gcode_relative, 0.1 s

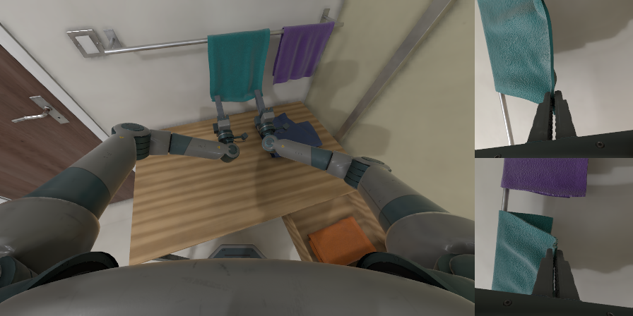R 809 -93 1048, 91 21 36, 35 9 -93, 4. L 762 90 1047, 91 22 35, 34 8 -94, 6. Base. Head 0 55. Camera 129 -1 1482, 58 0 -82, 0 -100 0

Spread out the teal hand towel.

T1 G91 G1 X-8.2 Y0.0 Z0.9 A-0.7 B3.6 C-0.6 S0.0
T2 G91 G1 X-6.2 Y1.2 Z0.3 A-0.8 B3.4 C-0.4 S6.9
